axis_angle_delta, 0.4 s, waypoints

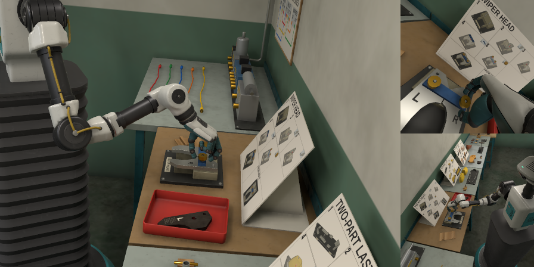R 435 -395 81, -1 -1 -100, 88 -47 -1, 37, tips 15 21 124, 24 73 125, 6 73 125, -10 40 63, -22 39 57. Base. Camera -197 -1526 764, 43 80 -42, 89 -44 9

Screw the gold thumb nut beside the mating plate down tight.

position: -0.1 0.1 0.1; rotation: 0.02 -0.01 1.00 47.0; gripper: 3.8; thumb: 0.0 0.0 0.0; index: 0.0 0.0 0.0; middle: 0.0 0.0 0.0; ring: 0.0 0.0 0.3; little: 0.1 0.0 0.3
base: 0.0 0.0 0.0
